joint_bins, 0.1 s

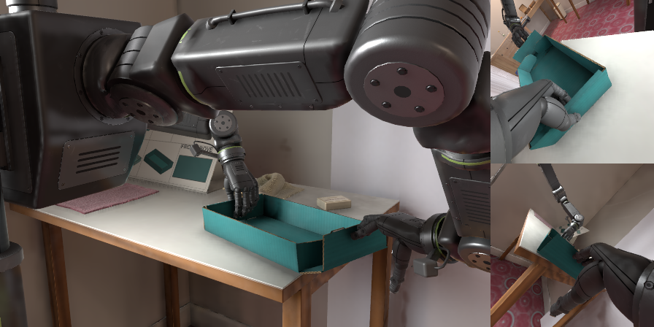R joints 52 102 -98 96 5 61 48, 314 -417 795, 27 47 -84, 42 73 55, 81, tips 13 -11 103, 18 89 104, 3 90 106, -10 90 102, -24 88 86. L joints 78 14 -94 77 106 -64 -63, 474 -46 767, 6 12 -99, 47 87 13, 4, tips 13 -32 103, 16 -49 104, 3 -48 104, -10 -47 99, -23 -50 91. Torso joints 619. Base. Camera -332 -597 1082, 82 53 -20, 54 -84 -1

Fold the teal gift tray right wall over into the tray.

128 126 128 125 127 131 127 255 128 128 128 128 128 128 128 128 128 128 128 128 128 128 128 128 128 128 128 128 128 128 0 128 128 128 128 128 128 128 128 128 128 128 128 128 128 128 128 128 128 128
